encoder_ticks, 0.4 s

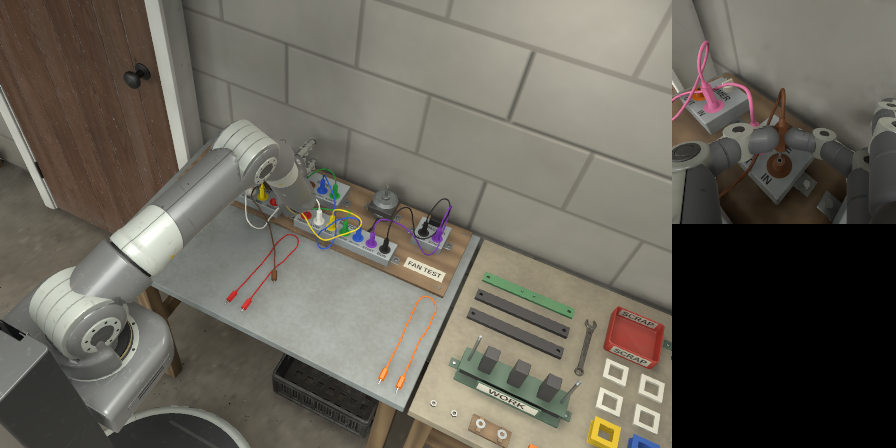R joints 15 69 11 85 -53 -52 125, 835 91 92, 70 60 -39, 65 -76 0, 5, tips 0 -17 158, 30 102 174, 0 11 161, -30 100 175. Torso joints 844. Base. Camera -219 -559 1289, 59 25 -77, 46 -89 6
2220,2837,2169,3012,1450,1453,3467,5,0,-17,158,30,102,174,0,11,161,-30,100,175,844,0,0,2048

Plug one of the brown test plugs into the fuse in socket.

2219,2852,2171,3000,1454,1452,3460,0,0,-9,153,30,109,170,0,-3,152,-30,100,175,844,0,0,2048
